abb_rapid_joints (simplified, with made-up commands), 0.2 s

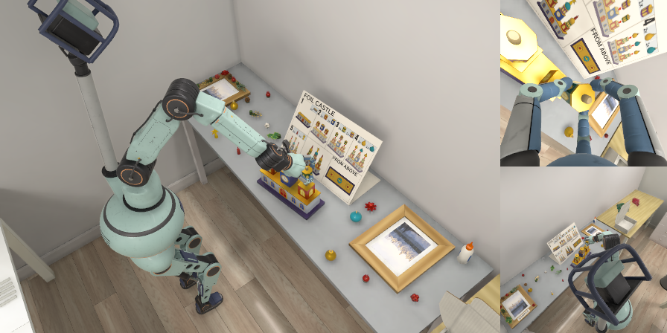R joints 42 26 106 -102 -30 132, 508 -332 231, 65 -3 -76, 37 -86 35, 35, tips 0 -28 146, 17 10 145, -25 14 146. Torso joints 272. Base. Camera -157 -1135 1474, 30 58 -75, 82 -56 -10
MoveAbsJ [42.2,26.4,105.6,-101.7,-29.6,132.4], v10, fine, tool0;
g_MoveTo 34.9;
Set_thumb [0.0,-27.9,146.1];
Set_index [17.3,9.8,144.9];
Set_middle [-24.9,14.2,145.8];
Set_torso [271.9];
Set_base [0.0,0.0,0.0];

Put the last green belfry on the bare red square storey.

MoveAbsJ [42.0,28.3,104.9,-102.1,-29.4,132.6], v100, fine, tool0;
g_MoveTo 20.3;
Set_thumb [-1.0,-13.8,140.6];
Set_index [11.3,3.8,141.9];
Set_middle [-9.4,1.2,137.8];
